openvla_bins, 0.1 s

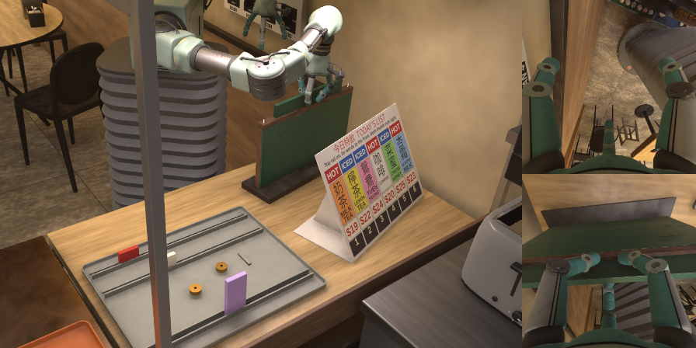R 149 -227 1687, -12 80 59, -98 1 -21, 32, tips 0 -24 146, 20 12 146, -21 12 147. L 10 -487 2025, -5 84 54, -10 53 -84, 142, tips 0 82 147, 71 -41 147, -71 -41 147. Base. Camera 974, 5 -84 -54

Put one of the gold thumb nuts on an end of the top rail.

126 121 117 128 128 128 60 128 127 128 128 128 128 128 128 128 128 128 128 128 128 128 255 128 128 128 128 128 128 128 128 128 128 128 128
